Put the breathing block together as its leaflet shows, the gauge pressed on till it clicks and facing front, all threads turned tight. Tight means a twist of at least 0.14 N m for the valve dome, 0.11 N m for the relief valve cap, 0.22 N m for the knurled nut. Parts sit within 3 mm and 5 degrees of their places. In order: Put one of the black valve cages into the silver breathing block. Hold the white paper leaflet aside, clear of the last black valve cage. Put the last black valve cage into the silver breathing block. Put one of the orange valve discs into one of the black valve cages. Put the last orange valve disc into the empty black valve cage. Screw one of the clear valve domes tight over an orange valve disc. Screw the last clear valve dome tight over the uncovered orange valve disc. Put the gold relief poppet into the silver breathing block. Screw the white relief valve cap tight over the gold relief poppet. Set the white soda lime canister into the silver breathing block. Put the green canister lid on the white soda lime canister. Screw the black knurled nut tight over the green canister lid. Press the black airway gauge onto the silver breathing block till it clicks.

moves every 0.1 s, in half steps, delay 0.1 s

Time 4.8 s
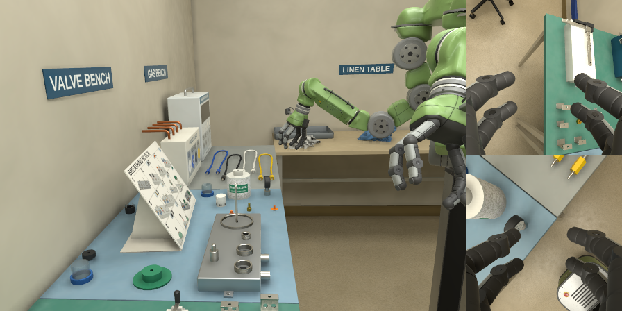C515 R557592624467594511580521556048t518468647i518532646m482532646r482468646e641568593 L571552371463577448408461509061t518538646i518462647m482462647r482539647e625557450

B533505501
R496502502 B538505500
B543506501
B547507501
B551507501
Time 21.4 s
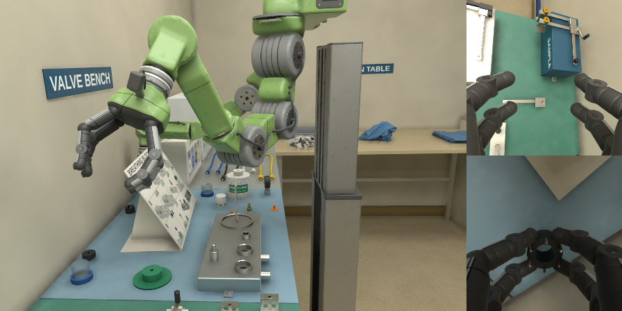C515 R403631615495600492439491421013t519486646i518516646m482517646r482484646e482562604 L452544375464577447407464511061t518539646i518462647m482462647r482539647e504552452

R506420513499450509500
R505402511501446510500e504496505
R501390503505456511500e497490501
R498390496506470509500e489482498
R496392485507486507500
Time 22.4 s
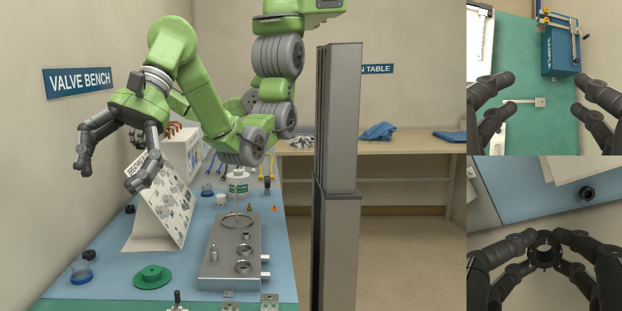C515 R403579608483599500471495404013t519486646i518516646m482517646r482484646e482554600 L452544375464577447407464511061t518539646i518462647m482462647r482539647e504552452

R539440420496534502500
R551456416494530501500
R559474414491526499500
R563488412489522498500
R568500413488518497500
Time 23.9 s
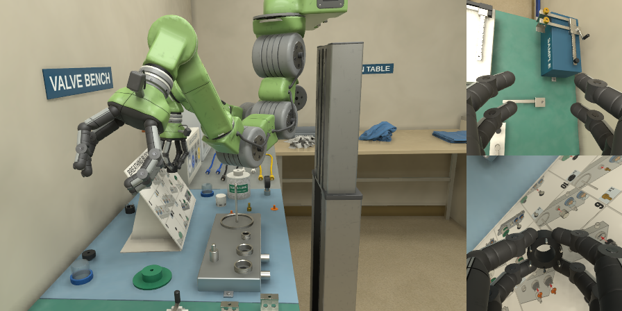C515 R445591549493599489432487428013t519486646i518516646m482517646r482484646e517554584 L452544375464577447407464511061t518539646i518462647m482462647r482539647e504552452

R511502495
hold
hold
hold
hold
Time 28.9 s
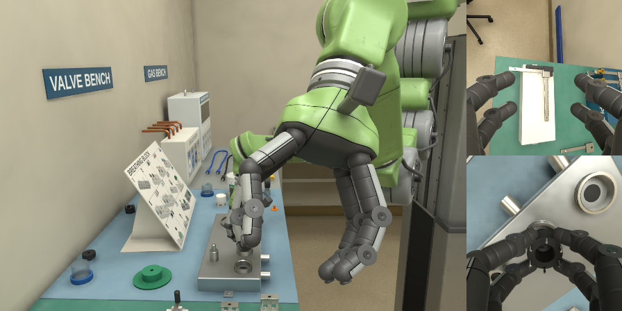C515 R504624475495600493430491429013t519486646i518516646m482517646r482484646e574565519 L511544315464577447407464511061t518539646i518462647m482462647r482539647e563552392

R503512502
R502510501
R502510501
R502506501
hold
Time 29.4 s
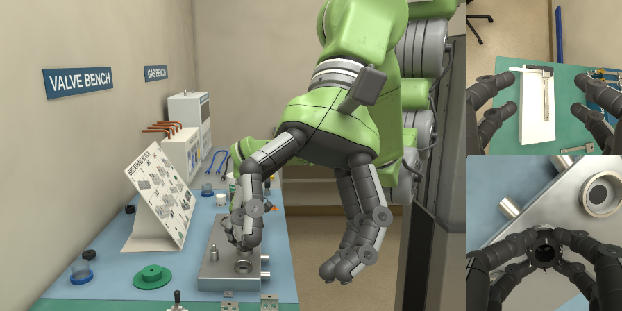C515 R504627475495600493430491429013t519486646i518516646m482517646r482484646e574566519 L511544315464577447407464511061t518539646i518462647m482462647r482539647e563552392

hold
R502500501t500506498i500491497m500492497r500509497
Rt500502499i500497499m500497499r500503499
R502500501t500499500i500501500m500501500r500499500
Rt500499500i500501500m500501500r500499500
Rt500498500i500502500m500502500r500498500
Rt500498500i500502500m500502500r500497500
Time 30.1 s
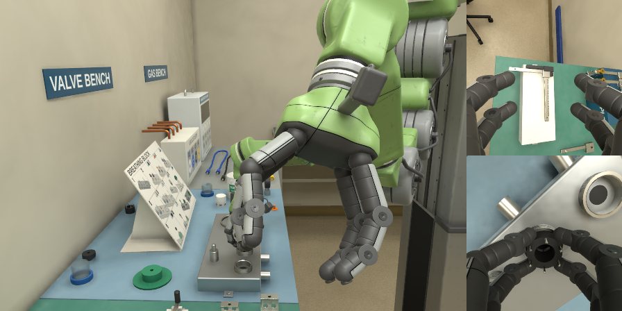C515 R504627475495600493430491429016t519485646i518517646m482518646r482483646e574566519 L511544315464577447407464511061t518539646i518462647m482462647r482539647e563552392

Rt499493500i500506500m500506500r500494500
Rt499486500i500511500m500512500r500486500
Rt499486500i500512500m500512500r500482500
Rt500491500r500482500
Rr500495500
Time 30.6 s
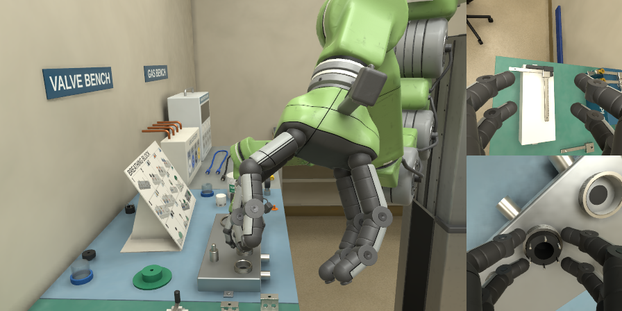C515 R504627475495600493431491429040t518471646i518527646m482528646r482471646e574566519 L511544315464577447407464511061t518539646i518462647m482462647r482539647e563552392

Rr500502501
R501494503 L497498512499504497500t500496500i500504500m500504500r500495500
R502484504e498500499 L482498534498516489500t500495500i500505500m500505500e493490517
R501466513500498500500 L462496561494532479500i500505500m500505500r500495500
R500444536502494501500 L446496589492546473500t500495500i500505500m500505500r500495500
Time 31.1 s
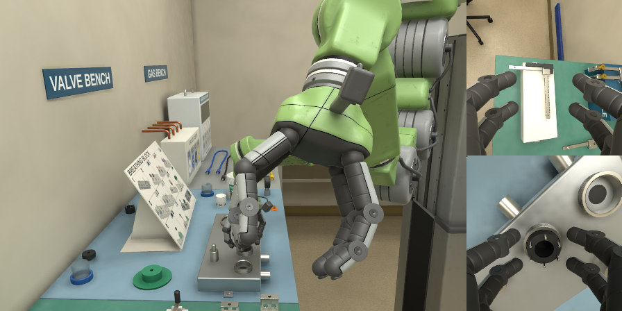C515 R504626475495600493431491429047t518468646i518532646m482532646r482467647e574566519 L509544318464578449407468516055t518535646i518464647m482464647r482536647e562551394

R501432560502490501500 L436498604489554469500t500498500r500496499
R498426578501488503500 L434496607489556469500t500483496i500525493m500525493r500474493
R498424590502486501500 L433496609489558469500t500498500i500502500m500502500r500498500
R499424595503486502500 L433498609491560470500
R498430597503486502500 L432500606492562473500
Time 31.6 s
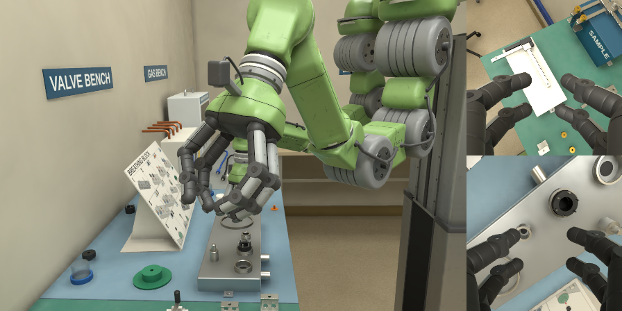C515 R503608491493600493438490422048t518468646i518532646m482532646r482468647e577561524 L491544345464583458421497562027t518523644i518480644m482480644r482519644e554548404

R499436600503486502500 L435498606491562475500
R498442604503484502500 L439500610491562477500
R496452610506482502500 L445502615491564477500r500501500
R497462616506482502500 L457508618490568479500
R497474616503482502500e488498521 L472514621491568482500
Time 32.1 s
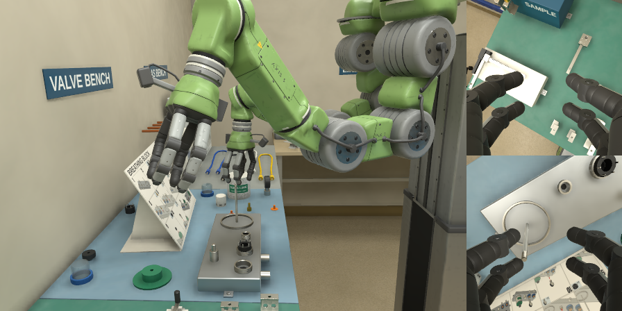C515 R502591519491599494450491414048t518468646i518532646m482532646r482468647e579556530 L473545376465589472472519594043t518530646i518470647m482470647r482529646e545543415

R498482619503482502500 L489520625492568483500
R498490619505482503500 L505526623493568486500
R498496611505484503500e485494526 L516530621492566487500
R498498590505488503500e487490523 L527534619492564490500
R501498560503490502500 L533536616494564491500
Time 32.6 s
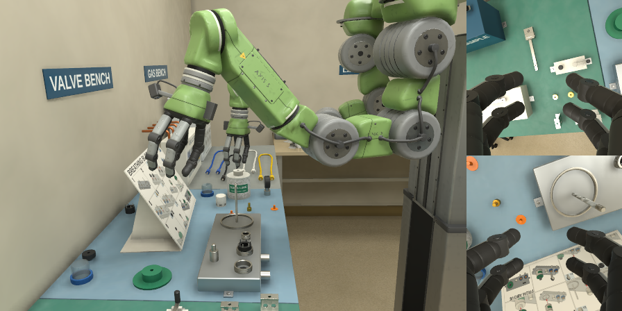C515 R500587550490599495466492406048t518468646i518532646m482532646r482468647e576555537 L470551410466593486537528589043t518530646i518470647m482470647r482530646e548545427

R503500528 L536538615494564494500
L535536614494564494500
L535538614493562496500
L533538616494564498500
L533538616496564499500
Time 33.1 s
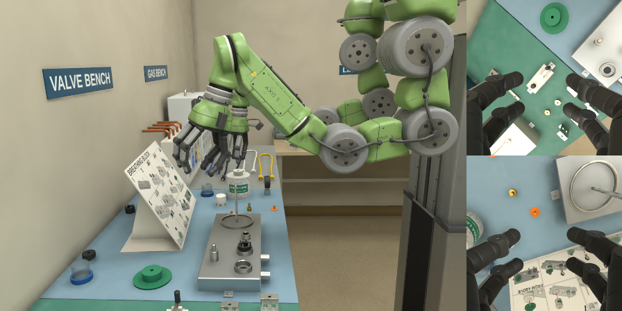C515 R500587559489599496470493405048t518468646i518532646m482532646r482468647e575554539 L478561442466594499582530549043t518530646i518470647m482470647r482530646e558553437

L532534608494558501500
L526528587496548502500
L519520558499532502500
L509510525500516500500
L504502505
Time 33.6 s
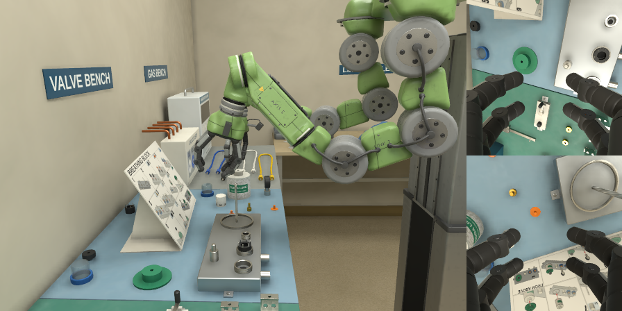C515 R500587559489599496470493405048t518468646i518532646m482532646r482468647e575554539 L485570469467594510594533503043t518530646i518470647m482470647r482530646e562560443

hold
hold
hold
hold
R501498498 L502498497
hold
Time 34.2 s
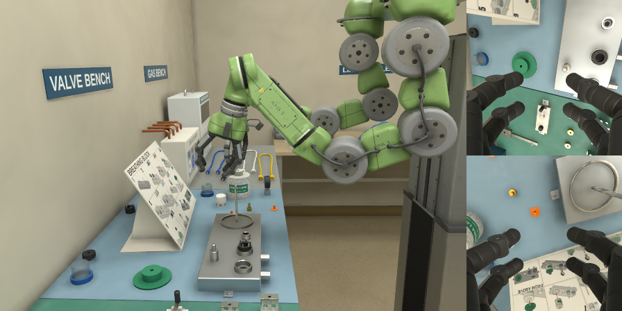C515 R500587559489599496470493405048t518468646i518532646m482532646r482468647e575554539 L486570469468594511595532501043t518530646i518470647m482470647r482530646e562560443

hold
L502500497
B503497500
B510491500
B518483499
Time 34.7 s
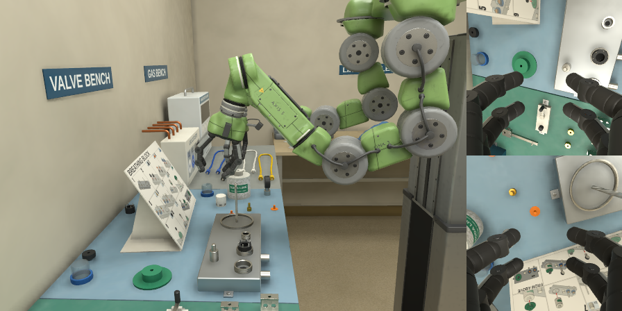C515 R499587559489599496470493405048t518468646i518532646m482532646r482468647e574554540 L485570469468594511595532501043t518530646i518470647m482470647r482530646e562560443

B526476499
R493506510 L492502512 B533469499
B539464498
B543460498
B546457498
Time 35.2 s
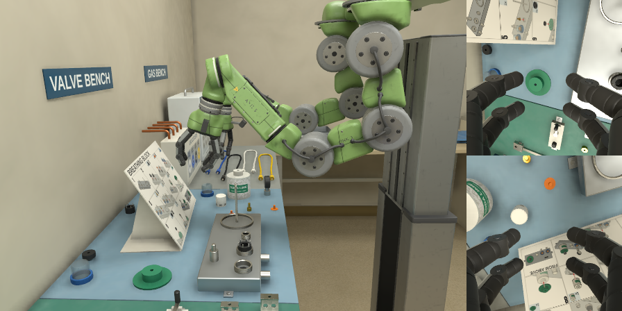C515 R483587577489599496469493405048t518468646i518532646m482532646r482468647e560554555 L469570487468594511595532501043t518530646i518470647m482470647r482530646e547560459

B547455498
B547456498
B546456498
B544459498
B540462498
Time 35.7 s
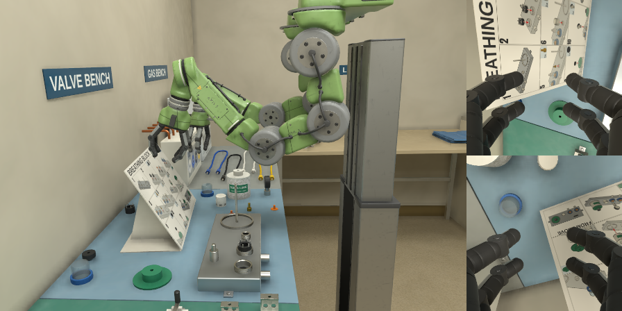C515 R460587604489599496469493405048t518468646i518532646m482532646r482468647e537554581 L445570515468594511595532500043t518530646i518470647m482470647r482530646e523560485

B535467498
B529473499
B522480499
B514487499
hold
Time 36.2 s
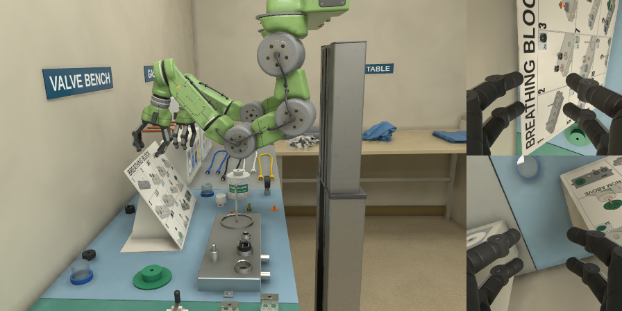C515 R445588622489599496468493406048t518468646i518532646m482532646r482468647e521554599 L429570533468594511595532499043t518530646i518470647m482470647r482530646e507560504

hold
hold
hold
hold
hold
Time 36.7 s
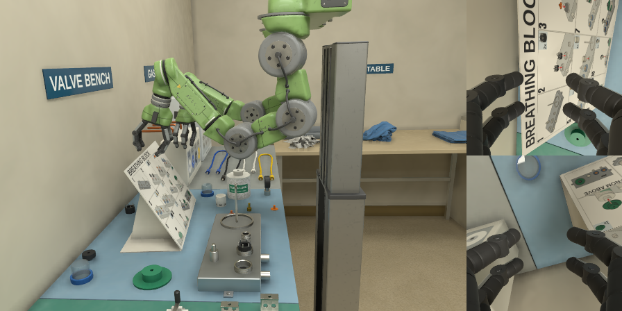C515 R446587621489599496468493406048t518468646i518532646m482532646r482468647e520554601 L430570532468594512595532499043t518530646i518470647m482470647r482530646e506560505

hold
hold
hold
hold
L483500529505500482500
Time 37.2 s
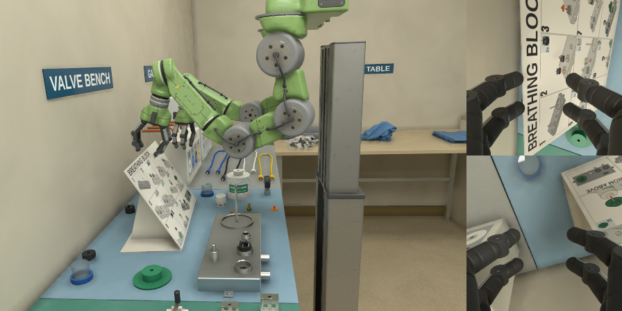C515 R445587622489599496468493406048t518468646i518532646m482532646r482468647e520554601 L429570533468594511595532499043t518530646i518470647m482470647r482530646e505560505

L460502564510502463500
L451502578513502458500
L456504574514502461500
L476500547508502477500
L497496512504500493500
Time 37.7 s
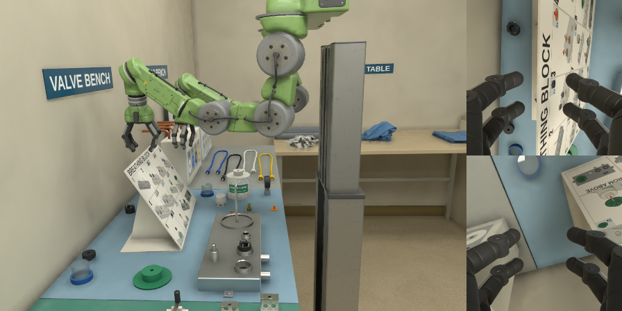C515 R444588622489599496468493406048t518468646i518532646m482532646r482468647e520554601 L420571549499598520600501499043t518530646i518470647m482470647r482530646e488543512

Le501486498
hold
hold
L502512501500500500500t500498500i500503500m500503500r500497500e502502501
L501526503t500496500i500505500m500505500r500495500e506506502
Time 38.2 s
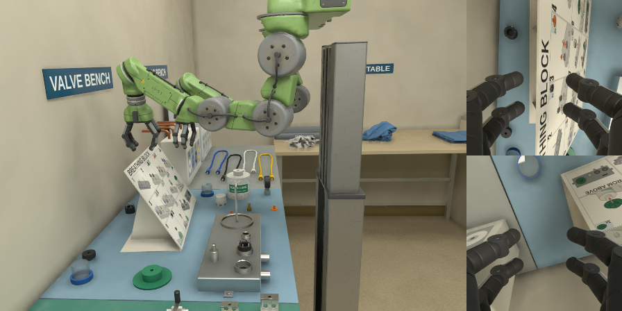C515 R446587621489599496468493406048t518468646i518532646m482532646r482468647e520554601 L421571549500598521600500499043t518530646i518470647m482470647r482530646e487541512

L502530504i500505500m500505500e509510501
L506528502t500496500i500505500m500505500r500495500e509510501
L509526501t500496500i500505500m500505500r500495500e507512500
L509524501t500496500i500505500m500505500r500495500e504514501
L506518499t500496500i500505500m500505500r500495500
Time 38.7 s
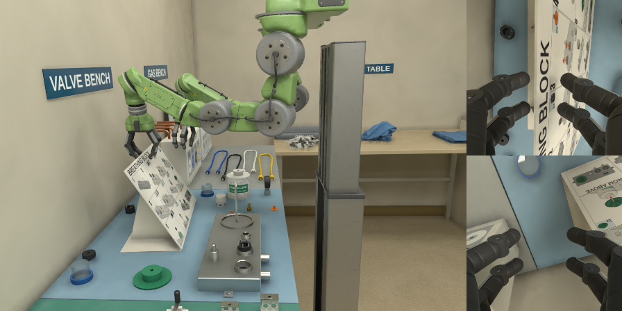C515 R445587622489599496468493406048t518468646i518532646m482532646r482468647e520554601 L421579551500598521600500499029t518523646i518478647m482478647r482522646e489543512

L503512499t500496500i500505500m500505500r500495500
Lt500496500i500505500m500505500r500495500
Lt500496500i500505500m500505500r500495500
Lt500496500i500505500m500505500r500495500
Lt500496500i500505500m500505500r500495500
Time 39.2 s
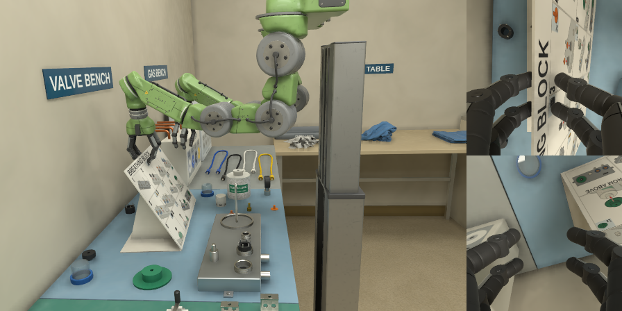C515 R445587622489599496468493406048t518468646i518532646m482532646r482468647e520554601 L421582551500598521600500499016t518517646i518485647m482485647r482515646e490545512

Lt500496500i500505500m500505500r500495500
Lt500496501i500505500m500505500r500495500
Lt500496501i500500499m500505500r500495500
Lt500496500i500500499m500505500r500500499
Lt500494499m500502499r500500499
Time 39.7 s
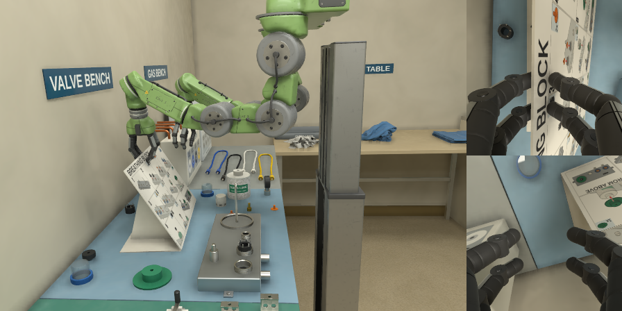C515 R445587622489599496468493406048t518468646i518532646m482532646r482468647e520554601 L421582551500598521600500499007t518511647i518487647m482491647r482511647e490545512

Lt500494500m500501500
Lt500500499i500502499m500503498r500498499
L502498497t500496498i500510497m500511496r500491497
Lt500490494i500519492m500520490r500482492
Lt500485492i500524488m500525486r500476488
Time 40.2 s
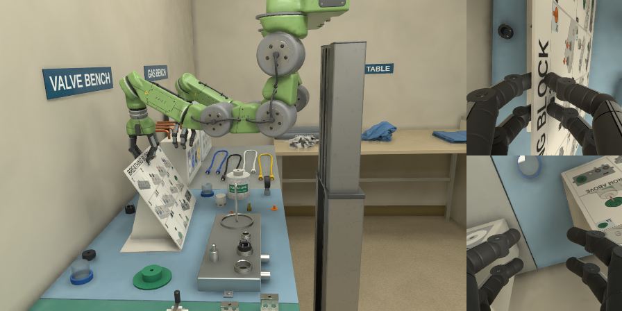C515 R445587622489599496468493406048t518468646i518532646m482532646r482468647e520554601 L421582551500598521600500499000t518506646i518489646m482494647r482510646e490545512

Lr500475487
hold
Lt500488494
Lm500525486
L505500496499504502500
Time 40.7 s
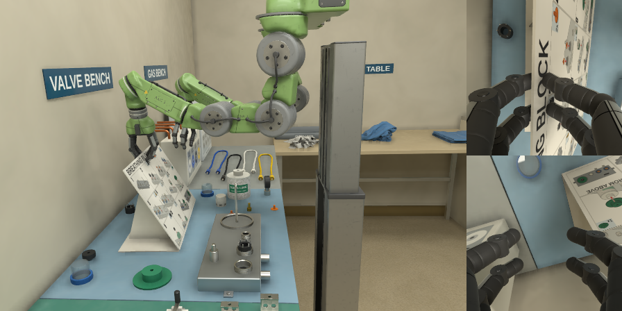C515 R445587622489599496468493406048t518468646i518532646m482532646r482468647e520554601 L421581551501598521600500499000t519504645i518490646m482494646r482510646e489545512

L506500494499506502500
L507500493502508501500
L508500491502510501500
L509500489501512503500
L508498488501514503500
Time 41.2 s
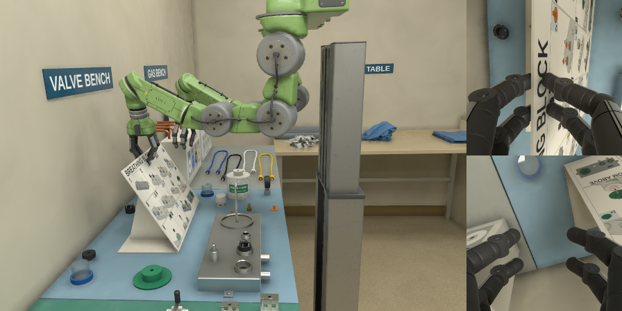C515 R445587622489599496468493406048t518468646i518532646m482532646r482468647e520554601 L422582549502598521600499493000t519504645i518489646m482494646r482510646e490545511

L511498488501516503500
L512498486501518503500
L513498487502518501500
L513498487500520500500t500490494i500523487
Re497502501 L514498486499520502500e509492494
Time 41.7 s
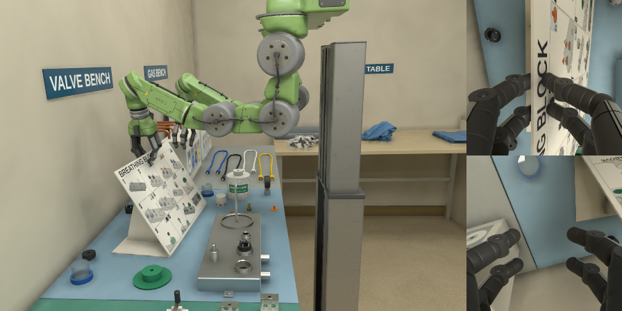C515 R445587622489599496468493406048t518468646i518532646m482532646r482468647e520554601 L425582546505598520598499478000t519504645i518489646m482494646r482510646e491545510

L516500487501518503500
L516498487502518501500
L517500485502518501500
L516498487502516501500
L515498488502514501500
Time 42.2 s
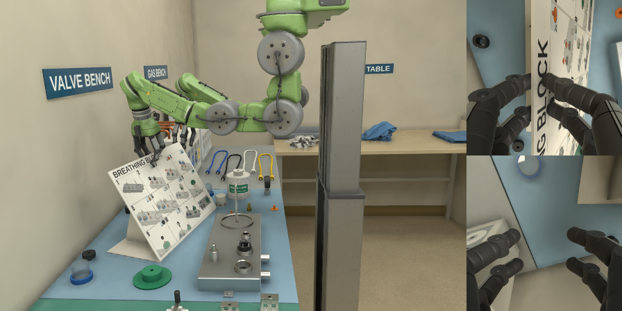C515 R445587622489599496468493406048t518468646i518532646m482532646r482468647e520554601 L429582543508598519593499463000t519504644i518490646m482494647r482510646e494543508

L512498489502514501500
L512500489501512503500t500491496
L511500491502510501500
L507500493502508501500
L506500494
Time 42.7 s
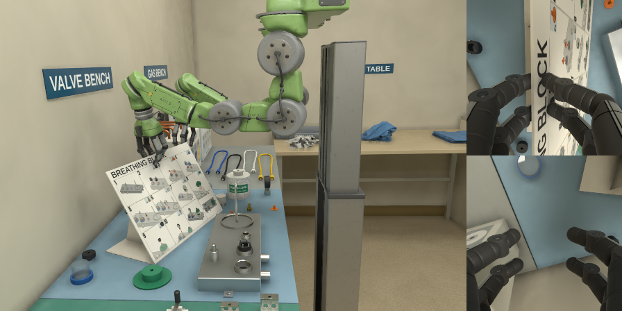C515 R445587622489599496468493406048t518468646i518532646m482532646r482468647e520554601 L432582541510598518589499454000t519504644i518489646m482494646r482510646e496543507

hold
L501500498502502501500
L501500498
hold
R499498494
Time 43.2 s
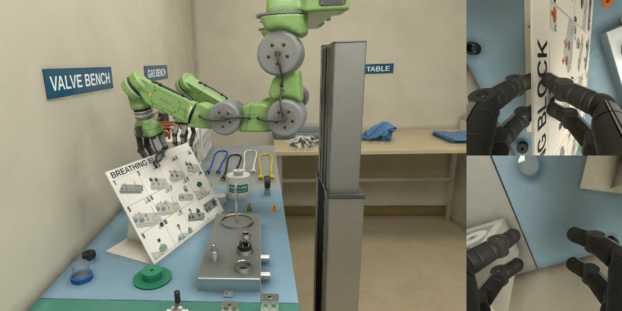C515 R445587622489599496468493406048t518468646i518532646m482532646r482468647e520554601 L432582541511598518588499453000t519504644i518489646m482494646r482510646e496543507

R480498480500496500500
R457500460502492501500
R433504439502488501500
R416512425502486501500 Le503496499
R411526421502484501500e428492481
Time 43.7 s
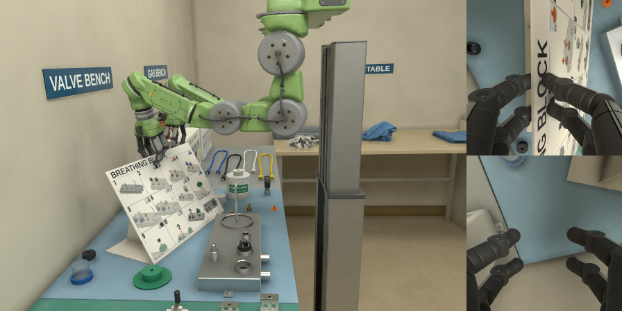C515 R434588612490599496475494404048t518468646i518532646m482532646r482468647e513553600 L432582540511598518588499453000t519504644i518489646m482494646r482510646e496543507

R414540424502484501500
R419554427501486503500
R426566431501488503500 Lt500492496i500524487m500525485r500474486
R433576439502488504500
R438586442502488504500
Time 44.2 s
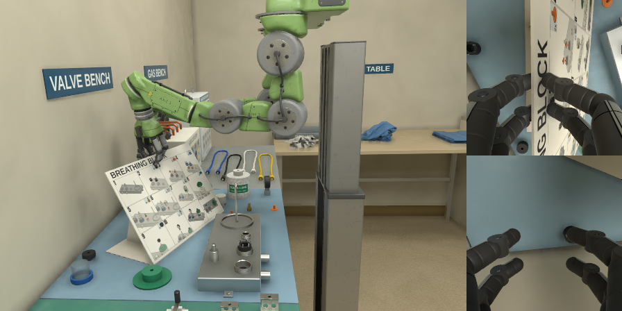C515 R411603592491600496488495401048t518468646i518532646m482532646r482468647e494553594 L432582540511598518588499453000t519504644i518490646m482494646r482510646e496542507

R442592447501490503500
R444592451501490503500
R453576459499492504500
R466556468499494504500
R484530484
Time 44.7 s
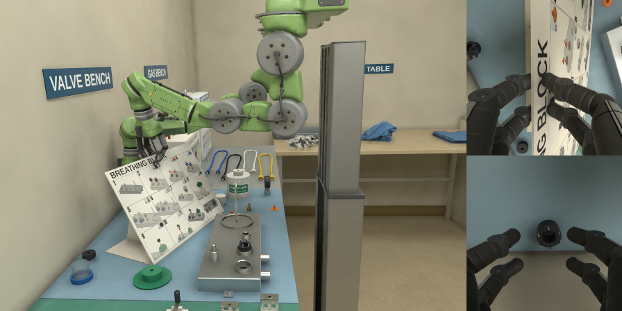C515 R396626579492600496497496400048t518468646i518532646m482532646r482468647e479550588 L432582540511598518588499453000t519504644i518490646m482494646r482510646e497542507

R498508496501498503500
hold
R504498501 Lt500493497
hold
hold
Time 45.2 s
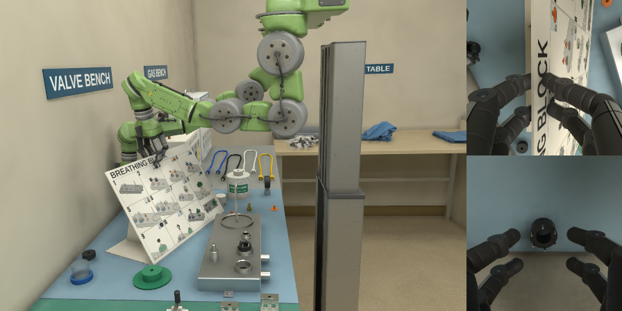C515 R394629578491599496498496400048t518468646i518532646m482532646r482468647e476549587 L432582540511598518588499453000t519504645i518490646m482494646r482510646e497542507

hold
R503498502 L503498499501502503500
hold
hold
hold
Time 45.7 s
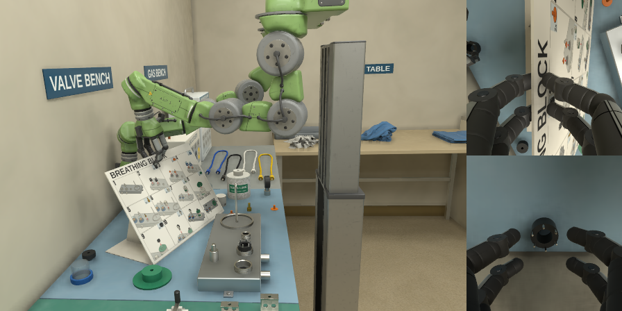C515 R394629578491599496498496400048t518468646i518532646m482532646r482468647e476549587 L432582540510598518588499453000t519504645i518490646m482494646r482510646e497542507

R501514498t500504500i500495500m500496500r500505500
R499530497
R499534497t500504500i500495500m500496500r500505500
R501530498t500504500i500495500m500496500r500505500e485492497
R503522499t500504500i500495500m500496500r500505500
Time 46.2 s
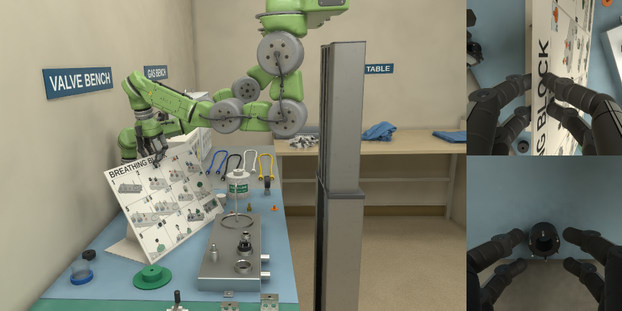C515 R394635578491599496498496400038t518472646i518527646m482528646r482473647e473547587 L432581540510598518588499452000t519504645i518490646m482494646r482510646e497542507

R506514499t500504500i500495500m500496500r500505500
R503504499t500504500i500495500m500496500r500505500
Rt500504500i500495500m500496500r500505500
R504496501t500504500i500495500m500496500r500505500 Lr500474485
Rt500504500i500495500m500496501r500505500
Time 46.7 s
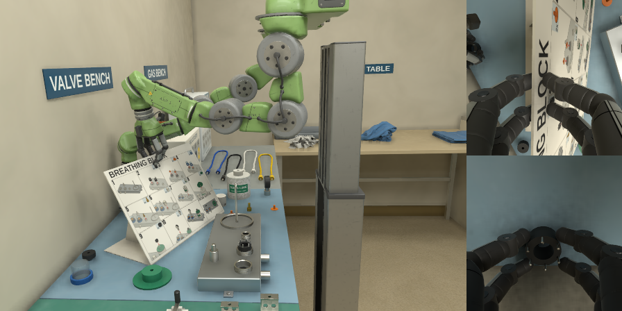C515 R393638578491599496498496400024t518479646i518519646m482523646r482480647e471546587 L432582540510598518588499452000t519504645i518490646m482494646r482510646e497542507

Rt500504500i500495500m500496501r500505500
Rt500504500i500500501m500496500r500501500
Rt500499500i500501500m500495500r500499500
Ri500500499m500494500
R506492499t500503499i500493498m500496499r500506498
